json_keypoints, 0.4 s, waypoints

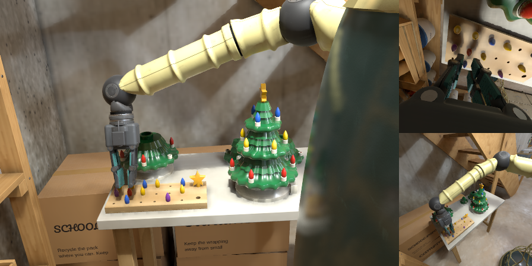R 792 141 75, -27 12 -95, -42 -91 0, 20. Base. Camera -21 276 504, 85 -37 -36, -42 -91 -6
{"arm": {"points": [825.3, 125.8, 189.7, 800.7, 158.7, 75.2, 784.2, 122.8, 75.3]}, "base": [0.0, 0.0, 0.000]}

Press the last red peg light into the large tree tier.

{"arm": {"points": [825.7, 125.9, 187.7, 801.2, 159.0, 73.2, 784.7, 123.0, 73.2]}, "base": [-0.1, 0.0, 0.000]}
